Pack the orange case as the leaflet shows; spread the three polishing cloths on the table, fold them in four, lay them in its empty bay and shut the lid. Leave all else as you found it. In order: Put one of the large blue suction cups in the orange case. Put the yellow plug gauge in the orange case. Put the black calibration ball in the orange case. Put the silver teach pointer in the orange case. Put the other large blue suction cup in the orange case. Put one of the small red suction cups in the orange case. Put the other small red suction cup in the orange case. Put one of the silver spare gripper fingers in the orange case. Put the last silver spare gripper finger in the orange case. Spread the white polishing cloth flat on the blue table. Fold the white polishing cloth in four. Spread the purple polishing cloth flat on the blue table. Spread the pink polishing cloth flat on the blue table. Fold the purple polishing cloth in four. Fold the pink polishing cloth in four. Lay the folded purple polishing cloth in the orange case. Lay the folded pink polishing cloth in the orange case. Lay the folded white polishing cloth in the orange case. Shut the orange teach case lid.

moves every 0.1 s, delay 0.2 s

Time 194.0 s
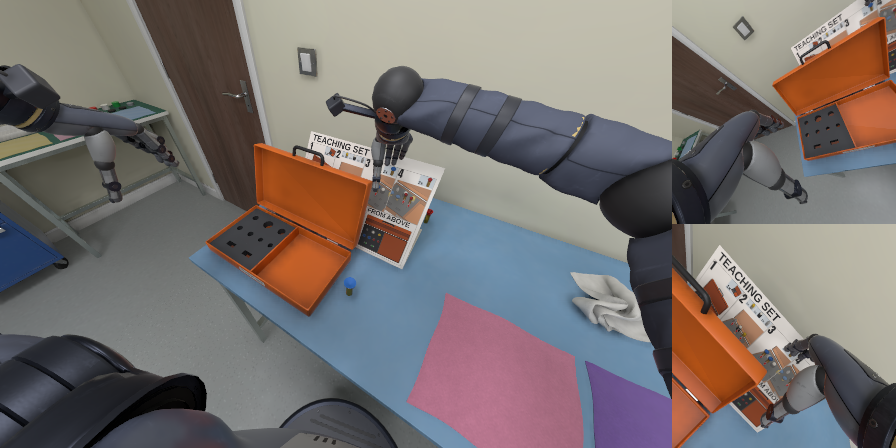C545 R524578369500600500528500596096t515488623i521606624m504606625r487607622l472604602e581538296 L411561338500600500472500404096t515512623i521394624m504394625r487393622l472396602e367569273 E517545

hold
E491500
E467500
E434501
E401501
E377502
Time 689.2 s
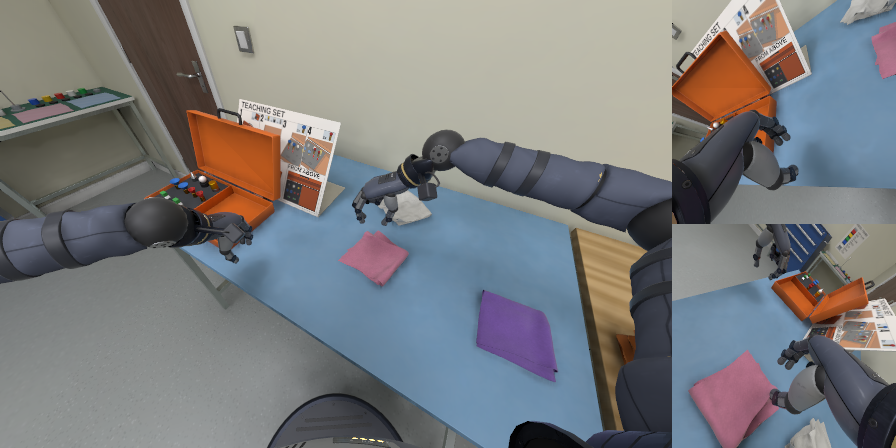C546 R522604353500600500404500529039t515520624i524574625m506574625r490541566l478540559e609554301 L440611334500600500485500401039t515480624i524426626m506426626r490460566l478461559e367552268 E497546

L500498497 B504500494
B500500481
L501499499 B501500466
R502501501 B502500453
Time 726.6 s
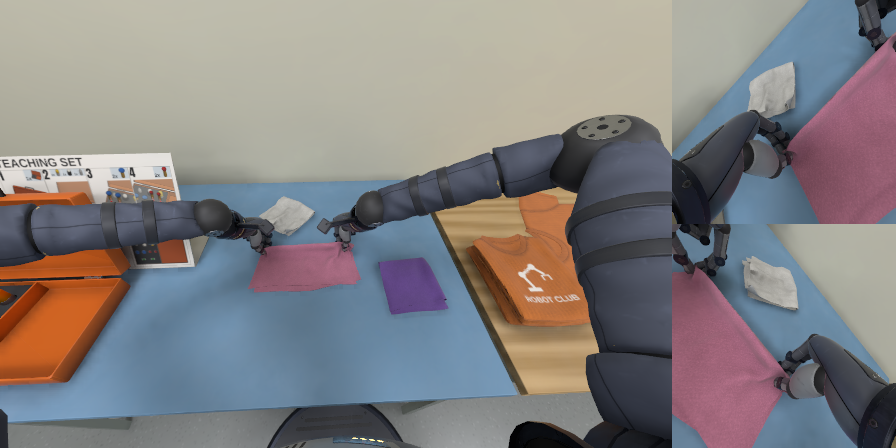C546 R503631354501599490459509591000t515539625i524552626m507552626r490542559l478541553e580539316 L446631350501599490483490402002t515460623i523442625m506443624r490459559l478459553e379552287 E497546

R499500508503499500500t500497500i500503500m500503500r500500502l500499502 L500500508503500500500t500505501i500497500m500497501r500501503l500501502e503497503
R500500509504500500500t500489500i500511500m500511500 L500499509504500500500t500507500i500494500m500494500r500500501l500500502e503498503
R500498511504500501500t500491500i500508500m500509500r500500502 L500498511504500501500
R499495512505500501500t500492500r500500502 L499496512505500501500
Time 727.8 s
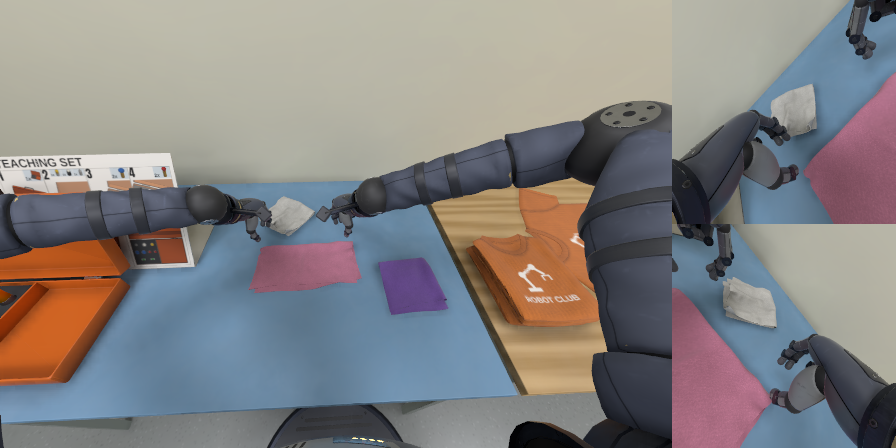C546 R502618361499600505459495591039t515520624i524574625m507574625r490540566l478539559e581535315 L445618357500600505483505402039t515480624i523426626m506426625r490460566l478461560e378549285 E497546

hold
hold
hold
hold
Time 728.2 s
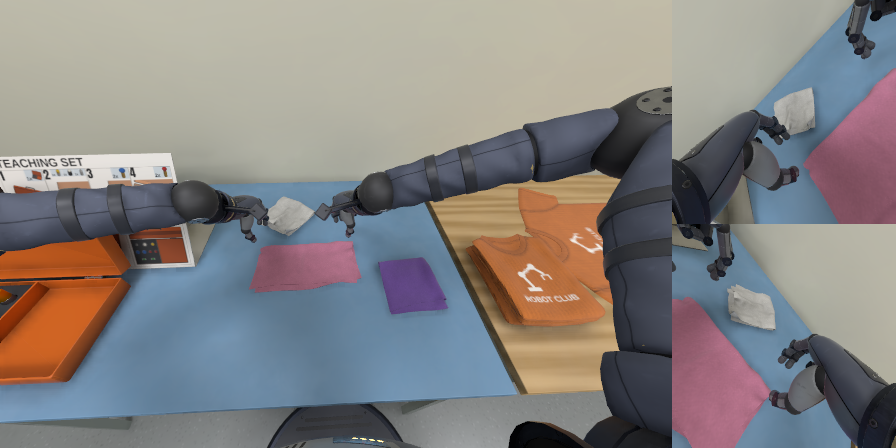C546 R503613357500600506459494591043t515518624i524576625m507576625r490540566l478539559e584531312 L446613353500600505483505402043t515482624i524424626m506424625r490460566l478461560e376547282 E497546

hold
L500500499
hold
hold
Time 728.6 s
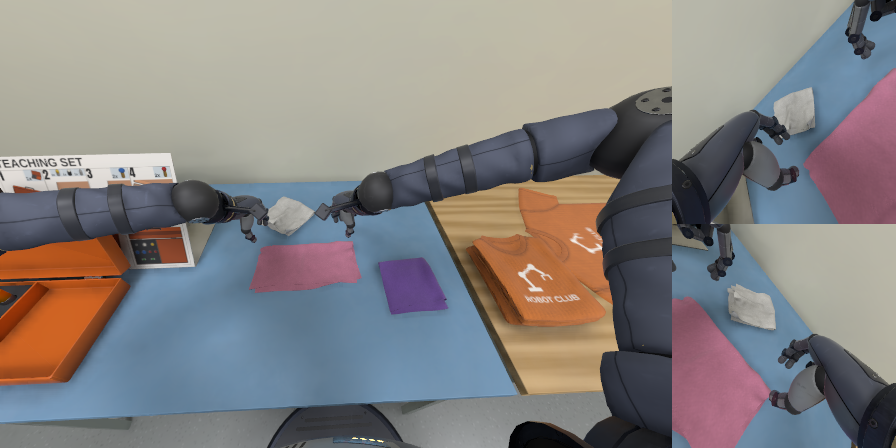C546 R503613357500600506459495591043t515518624i524576625m507576625r490540566l478539559e584531312 L446613353500600505483505402043t515482624i524424626m506424625r490460566l478461560e376547282 E497546

R499500500500498500500e499496499 L501500499500502500500
R499500500500496500500 L502500497500504501500e501496500
R498499500500493500500 L504500494500507501500
R498500500500490500500m500501500 L506500493499510500500t500501500
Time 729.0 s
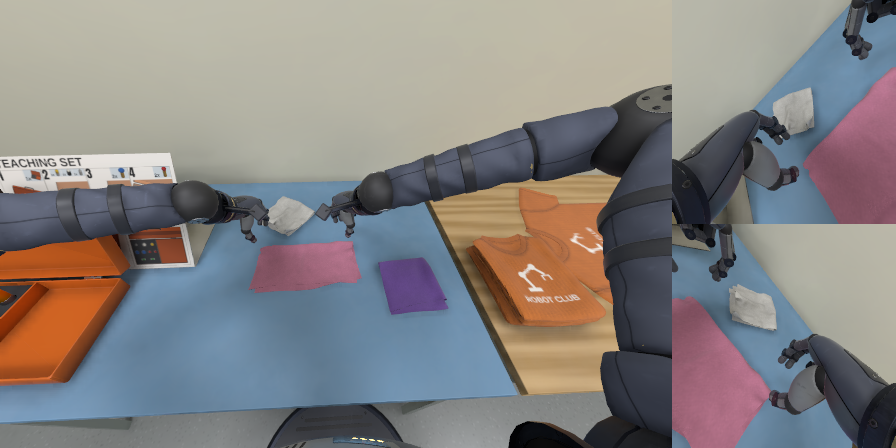C546 R502613357500600505457495590043t515518624i524576625m507576625r490540566l478539559e583531312 L446613352500600505481505402043t515482624i524424626m506424625r490460566l478461560e376546282 E497546

R497500501499488500500 L506500491499513500500
R496500501499486500500e505503499 L507500490499515500500
R495500500499485500500e506507500 L508501489499516500500
R496501500499484499500t500499500e504504500 L508501489500516500500i500499500m500499500
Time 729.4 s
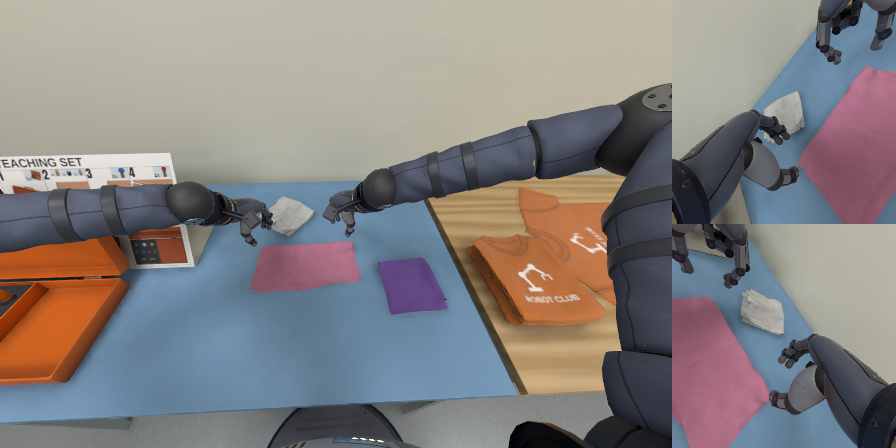C546 R501613357499600504444496583044t515518624i524576625m507577625r490540566l478539559e584530312 L448613349500600504466504406044t515483624i524424626m506424625r490460566l478461560e375545280 E497546

R496501501499484499500 L508500489500516500500
R495500500500485500500e501505501 L507500489499516500500
R495500500500485500500e505512502 L507500489499516500500
R497501501499485500500i500501500e505513502 L508501489499516500500
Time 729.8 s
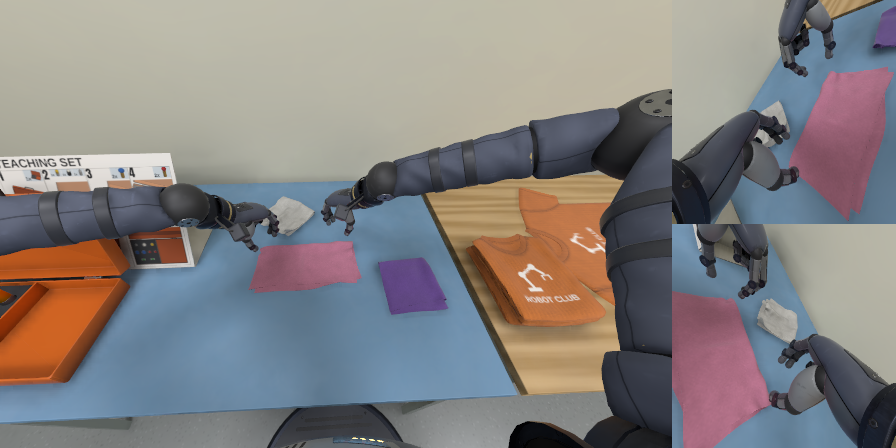C546 R499614357499600503426498568045t515517624i524576625m507577625r490540566l478539559e585531312 L452614344500600504444503417045t515483624i524423626m506423625r490460566l478461560e374545278 E497546

R496500501499484500500 L509501489499516501500
R495500500500484500500 L508501489499516501500
R495501500500484500500 L507500489499516500500
R496501500499484499500m500501500 L508500489499515500500t500501500m500499500
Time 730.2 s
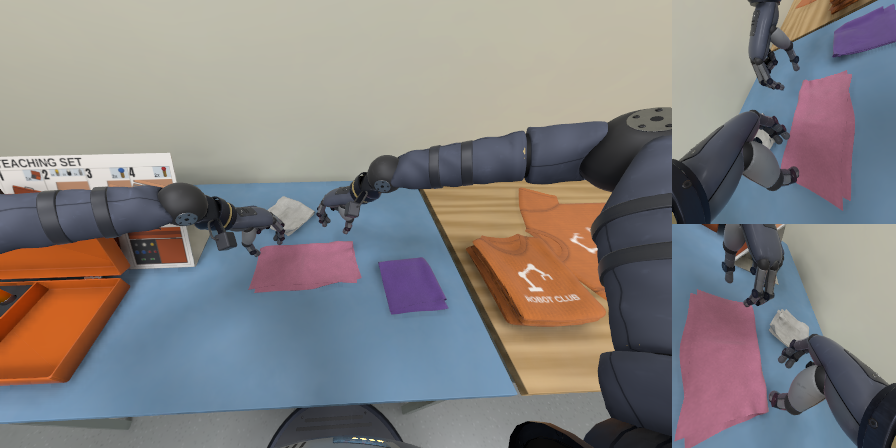C546 R497614357499600502413498549045t515517624i524577625m507577625r490540566l478539559e586536313 L455614339500600502426501432045t515483624i524423626m506423625r490460566l478461560e374544278 E497546

R496501501499484499500 L508501489499515500500e502500503
R495501501500485500500 L509502489499516500500
R492503500500485500500 L511503489499516500500
R487506498499485500500 L516506489499516500500
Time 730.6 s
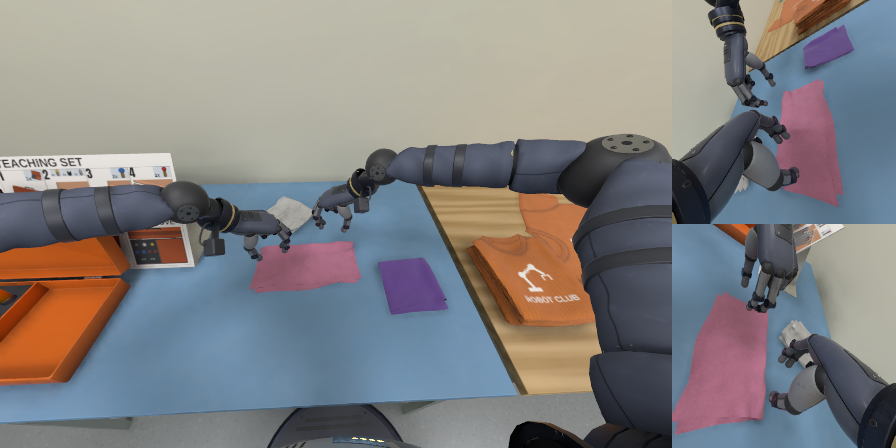C546 R495614357499600500404499528046t515517624i524577625m507578625r490540566l478539559e586545315 L458615335500600501413501451046t515484624i524423626m506422625r490460566l478461560e374545279 E497546

R477511496499485500500 L523511491500516500500
R471516494500486500500e472515510 L528515493500516500500
R470517493500488500500 L530516494500514499500e520509524
R473515494500491500500 L527515496500511499500e520507522
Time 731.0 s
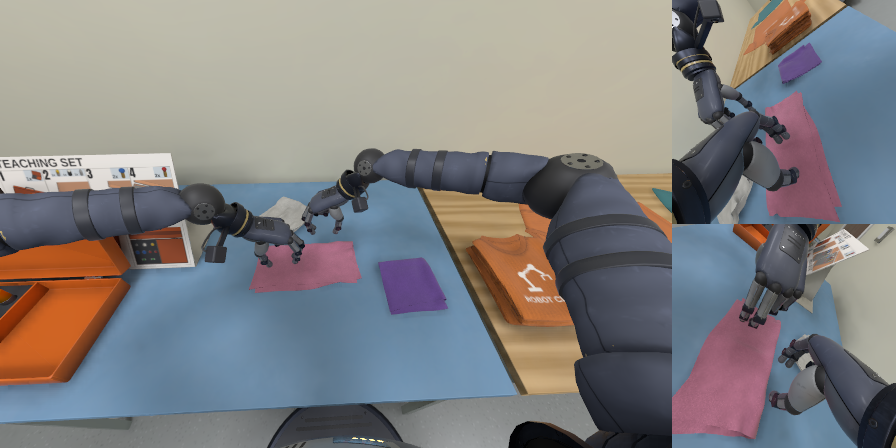C546 R488618356499600499400499506046t515517624i524577625m507578625r490540566l478539559e581553318 L466618331500600501404500473046t515484624i524423626m506422625r490460566l478461560e377547284 E497546

R478511495501494501500 L522512497500508499500e516506517
R485511496501496501500 L516511497500505499500
R492513499 L509513498
R497518499 L502518500501501500500
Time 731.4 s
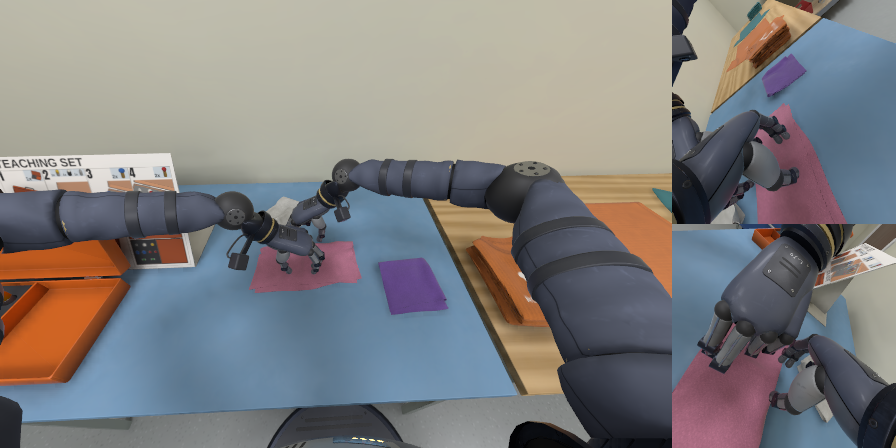C546 R477624354499600500400499494046t515517624i524577625m507578625r490540566l478539559e570558321 L477624329501600500401501488046t515484624i524423626m506422625r490460566l478461560e385551293 E497546

R500517500500500500500 L500517500
R500513500 L500513500
R500506500 L500507499
hold
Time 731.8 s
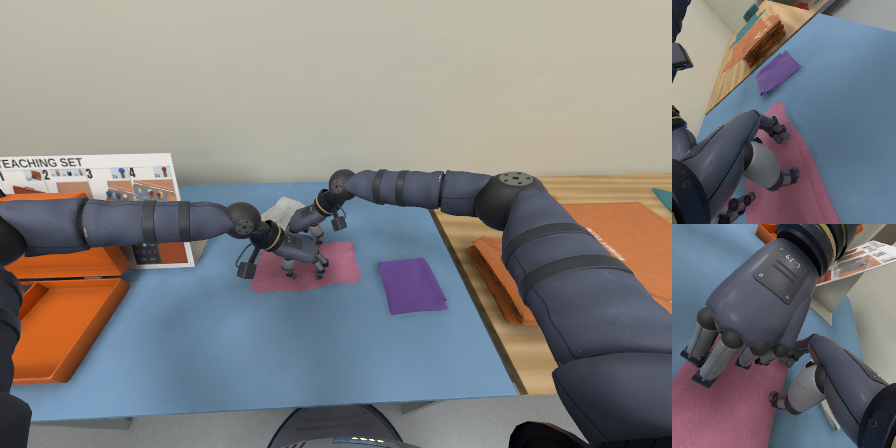C546 R476631353499600500400499493046t515517624i524577625m507578625r490540566l478539559e567562321 L478631329501600501401501490046t515484624i524423626m506422625r490460566l478461560e387554295 E497546

hold
R501503500 L500502500
R502505500 L500504500499500499500
R501505500 L500505500
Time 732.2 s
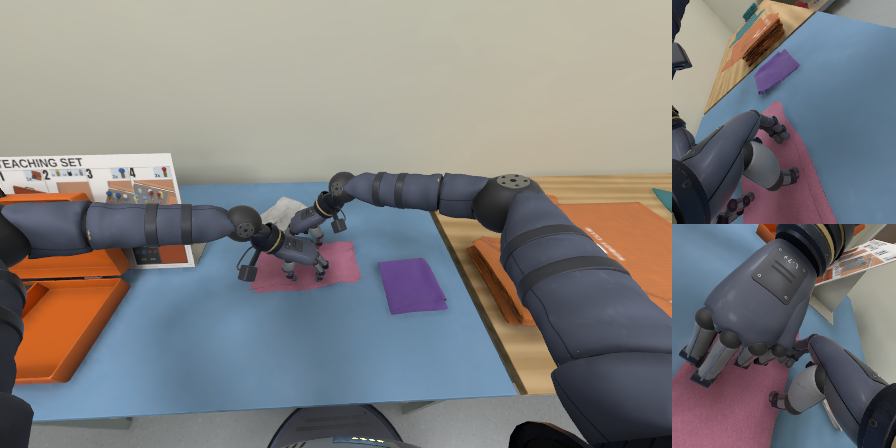C546 R476632353499600500400499493046t515517624i524577625m507578625r490540566l478539559e567563321 L478632329501600501401501489046t515484624i524423626m506422625r490460566l478461560e387555295 E497546

R500503500 L499503500
R500503499t500499500 L499503500i500499500
Rt501499500
hold
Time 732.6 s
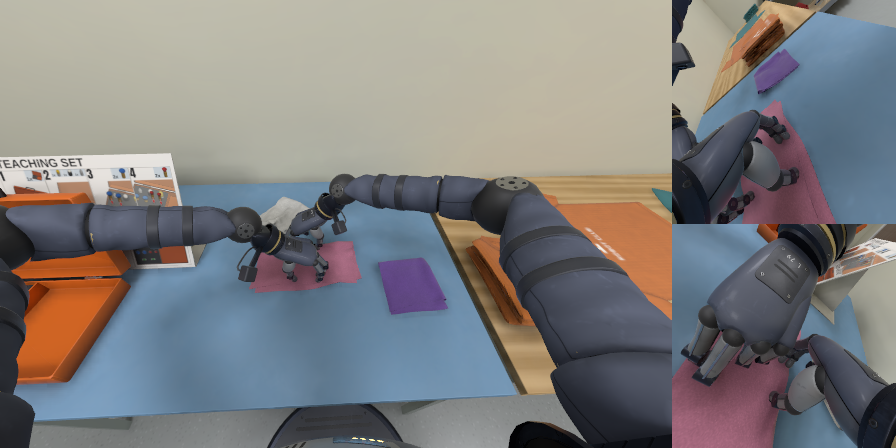C546 R476633354499600500400499493046t514517624i524577625m507578625r490540566l478539559e567564321 L478633329502600500401502489046t515484624i524423626m506422625r490460566l478461560e387557296 E497546

Li500501500
Rt501505500i500498500m500498500r500500499 L500503500t501495500i500503500m500503500r500500499l501500499
Rt502511499i499495500m499495499r500500497l501501498 Lt501489499i500506499m500506499r500500497l501500497
Rt502515498i499493499m499493498l501501497 Lt501485498i499508499m500508498
Rt501514498i499493499m500493499r500500497 L500503500500500500500t501486498i499507499m500507498r500500497l501500497
Rt501510498i500494499m500494499r500500497l501501498 Lt501490498i500506499m500506499r500500497l501500497
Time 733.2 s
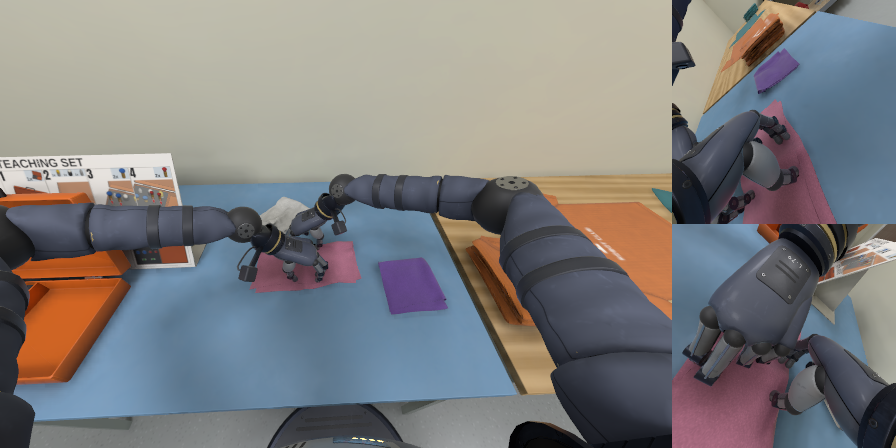C546 R476633353499600500400499493041t515520624i524575625m506576625r490540565l478539559e567564321 L478633329502600500401502489040t515480624i524425625m506425625r490460565l479461559e387557296 E497546

Rt500504500m500497500l501501498 Lt500497500i500504500m500503500
Rm500498500r500500497l500500498 Lt500501501m500501501r500500498l500500498
Rt500498501i500499501m500499501l500500498 Lt500504501i500500501m500499501r500499500l500500501
Rt500499501i500498501m500498501r500501497l500500498 Lt499506502i501497501m500497502r500500505l500500505
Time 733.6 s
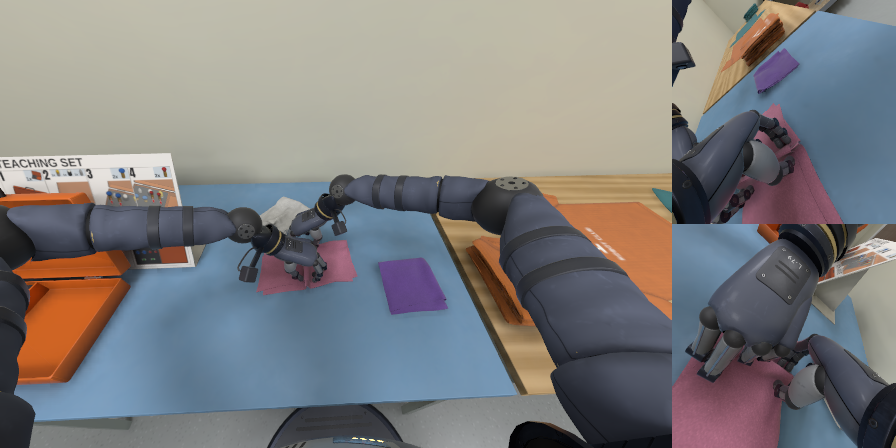C546 R476634353499600500400499493020t516533622i523568624m506568623r490540561l479540555e567564321 L478633329502600500401502489019t516467622i523433624m506433623r490460561l479461555e387557295 E497546

Rt500503500i500496500m500496500l500501498 Lt499508502i501498501m500499501r500501504l500501503
Rt500505499i500495499m500495499r500501498 Lt499504502i501500501m500502501r500500504l500500503
Rt500507498i500495499m500495499r500501498l500501499 Lt500498500i500502500m500502500
Rt500503500l500501499 Lt501490498i499505499m500505498r500499498l500499499
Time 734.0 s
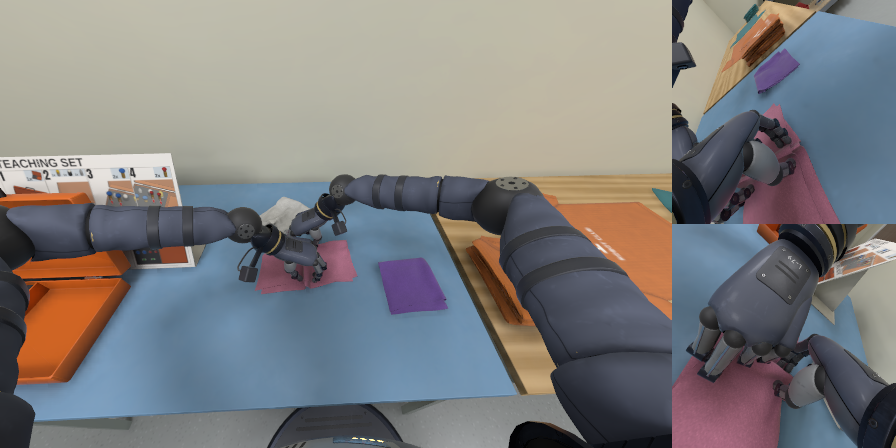C546 R476633353498600500400498493018t516533623i523566625m506566624r490541558l478540553e567564321 L478633329502600500401502489024t515471624i524432625m506431625r490460564l479461558e387557296 E497546

Rt500499501i500499501m500500501r500501499 Lt501488497i499506498m500506498l501500497
Rt500496502i500501501r500501500 Lt500494498i500504499m500503499r500500497l501500497
Ri500501501r500501501l501499501 Lt500501500i500501500r500500497l501499498
Rt499497501r500500502l501499502 Lm500499501r500500497l500500498
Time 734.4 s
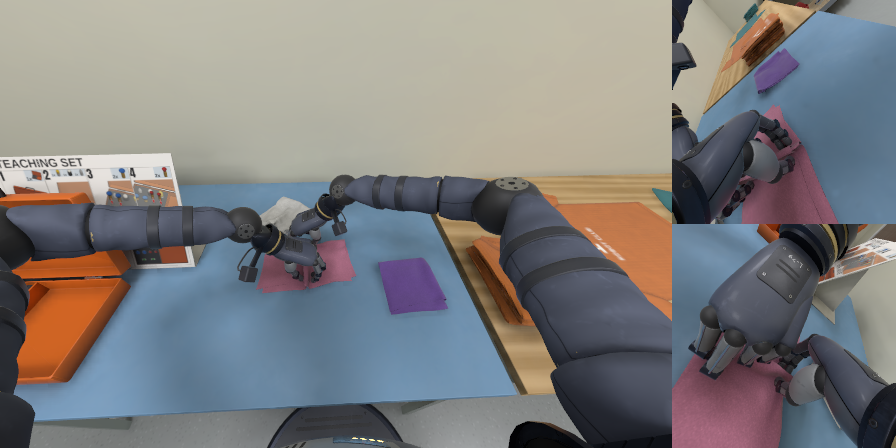C546 R476634353499600500400498493008t516538622i523561624m506561624r490542557l478542551e567565321 L478633329502600500401502489013t516464623i523437624m506436624r490459564l479461557e387557296 E497546

Rt499497501r500499503l501499503 Lt500504502i500498501m500498501l500499498
Rt499497501r500499504l500499503 Lt500504502r500499499l500500499
Rt499496501l500499503 Lr500499501l500500501
Rr500499503
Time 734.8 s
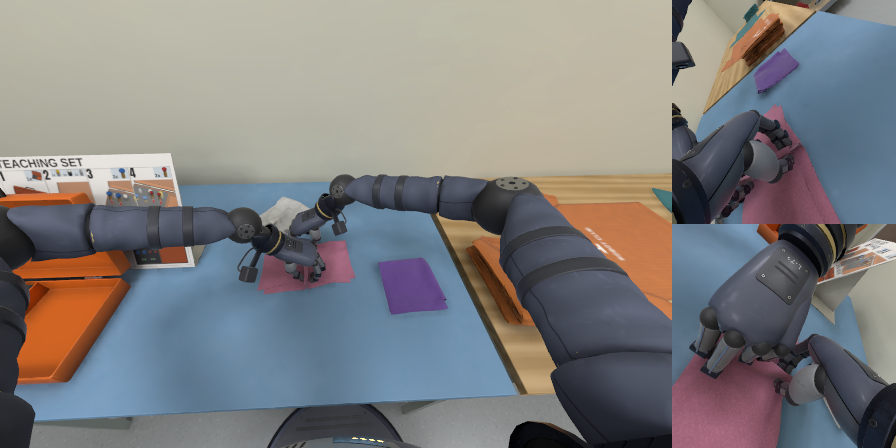C546 R476633353499600500400498493011t516536623i523561625m506562624r490542559l479541553e567564321 L478633329502600500401502489012t516465623i523438624m506437624r490460560l479460555e387557296 E497546

Rt500498500l501500502 Lt500501500i501500500m500501500r500500502l500500502
Rt500503499i500498500m500498500 Lt500496499i500502500m500503500
Rt501508498i500496499m500495499r500501498l500500499 Lt501491497i500505499m500505498r500500499l500500499
Rt501510497i500495498m500495498r500500497l500500498 Lt501490497i499505499m500505498r500500497l500499498
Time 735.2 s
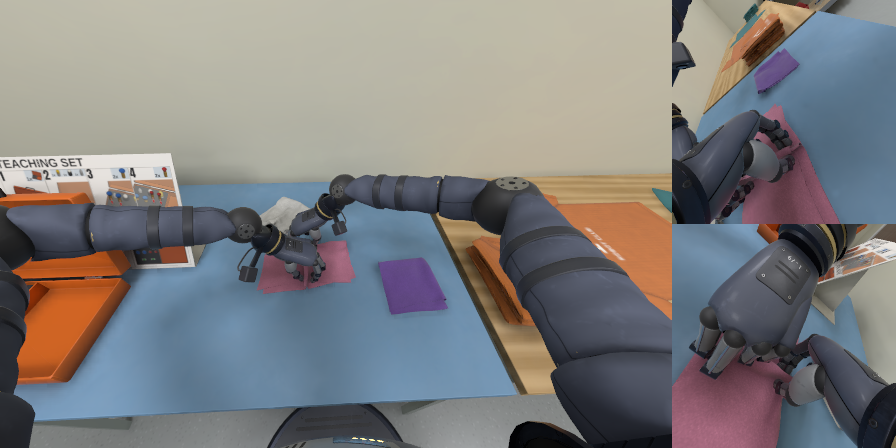C546 R476633353499600500400499493012t515535623i523561625m506562624r490540563l479540557e567564321 L478633329502600500401502489014t516465623i523438625m506436625r490459562l479460556e387557296 E497546

Ri499496499m500496499 Lt501492498i499505499m499504499
Rt500506498i499497499m500497499r500500497l501501498 Lr500500497l501499498
Rl501501498 Lm500503499r499499497l500499498
Ri500497499r500501497l500501498 Lt501494498i500504499m500504499
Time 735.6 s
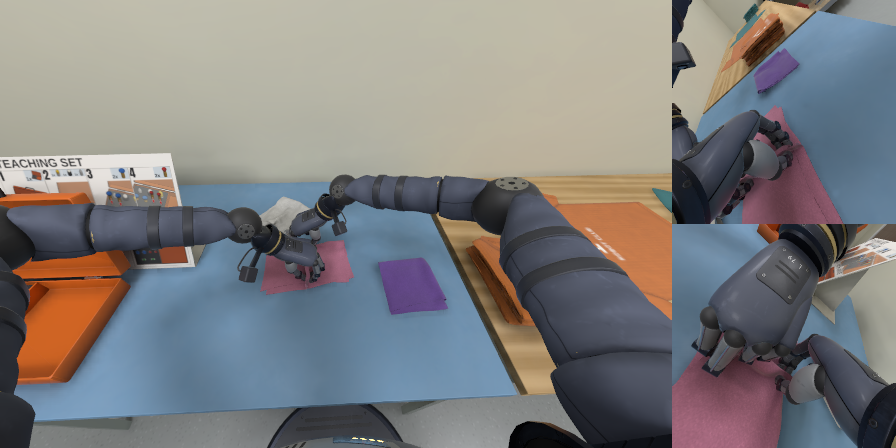C546 R476634353499600500400499493002t516541622i523558624m506558623r490540560l479540555e567565321 L478633329502600500401502489003t516459622i523441624m506440624r490459559l478459554e387557295 E497546

Rm500497499l500500498 Ll500499498
Rt500506498r499501498l500500498 Lr500499499
Rl500501498 Lm500504499r500499499
Rr499501499 Lt501493498i499504499
R500499501r500502499 L499499500
R500496501i499496500 L499497500i499505499
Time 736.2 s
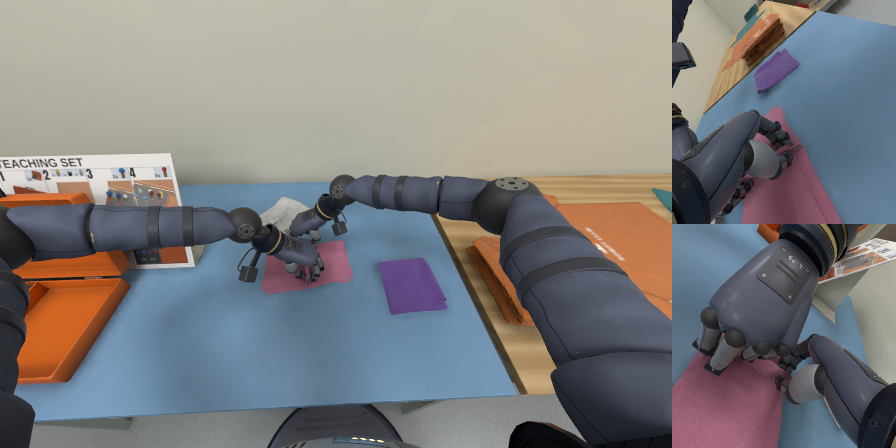C546 R476634353499600500400499493002t516541622i523558624m506558624r490542557l479541551e567565321 L478633329502600500401502489002t516459622i523442624m506441624r490458556l478458551e387557296 E497546

R500493500 L500494500
R500490500 L501490499t501492497m500504498
R501484499t501507498i500496499m500496499 L501484498i500505498e498488498
R501478499 L500478498
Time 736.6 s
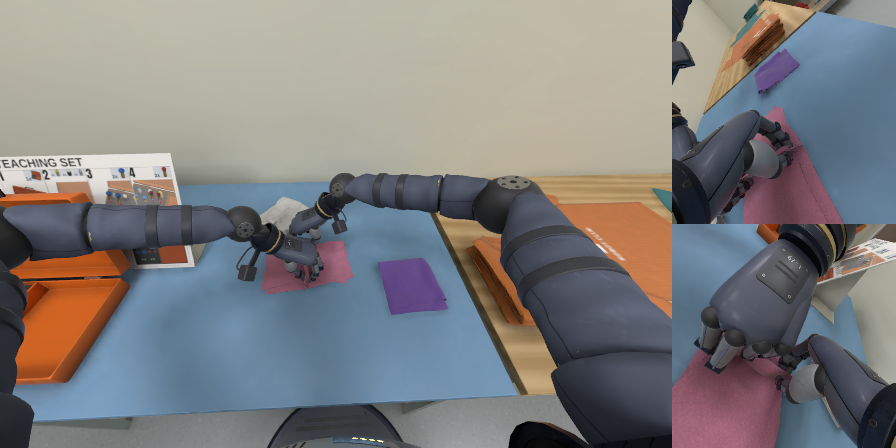C546 R476632353499600500400499493002t516541622i523557624m506557623r490543556l478542551e567564321 L478632329502600500401502489002t516459622i523442625m506442624r490457556l478458551e387556295 E497546

R500473499e502481501 L500473499
R500469499t500508497i499495498 L501469499
R501467498t500509497 L501467498
R501467498 L501467498
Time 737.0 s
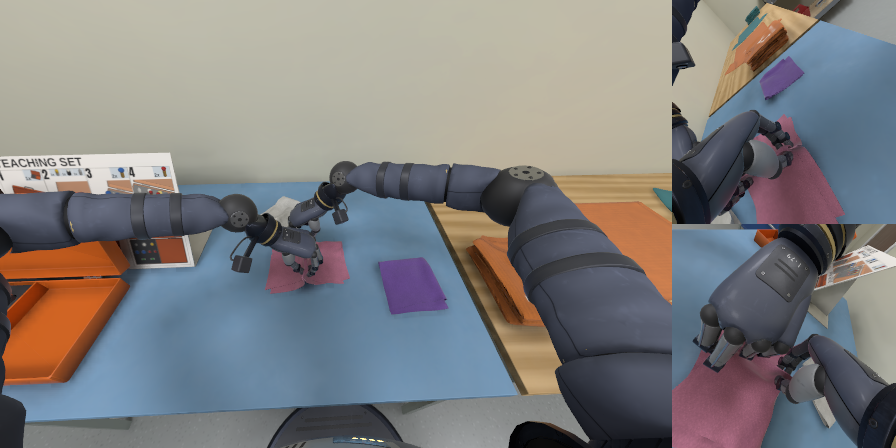C546 R476623353499600500400499493001t516541622i523557625m507557624r490543556l478542551e569558321 L478623328502600500401502489002t516459622i524442624m506442624r490457556l478458551e386551294 E497546

R502467497m499496498 L502468497e499483496
R504468495 L505468495
R509472491500500499500 L510472490
R514477486 L515477485499500501500
